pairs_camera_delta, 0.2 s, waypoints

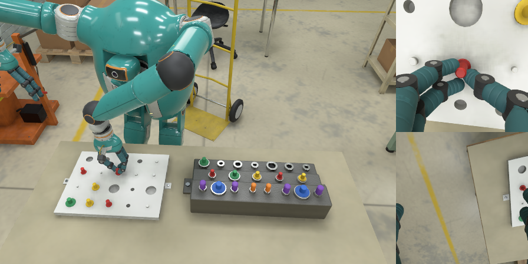R -578 -129 943, 0 73 69, 97 16 -17, 126, tips 0 -75 146, 12 74 147, -12 74 147. L -278 123 1017, 10 77 63, -99 3 11, 0, tips 0 10 145, 12 -11 147, -12 -4 145. Base. Camera 830, 0 -73 -69

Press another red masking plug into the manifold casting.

R: position x=+0 y=+0 z=+0 rotation rx=+0.1 ry=+0.0 rz=+0.0 index index_x=+0 index_y=+0 index_z=+0 middle middle_x=+0 middle_y=+0 middle_z=+0 | L: position x=+2 y=-12 z=-12 rotation rx=-0.3 ry=+0.0 rz=+0.0 grip=-1 thumb thumb_x=+0 thumb_y=-14 thumb_z=-7 index index_x=+0 index_y=+14 index_z=-6 middle middle_x=+0 middle_y=+7 middle_z=-4 | base forward=-1 left=+0 turn_left=+0.0
